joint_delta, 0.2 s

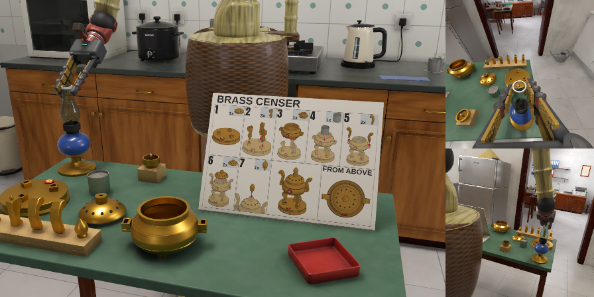R joints 69 15 55 92 110 48 20, 420 -469 249, 80 -17 -57, -22 -98 -1, 31. Torso joints 388. Camera 1680 58 551, -93 -6 -35, -7 100 0

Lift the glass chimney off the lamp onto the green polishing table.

R500499499500500500501495
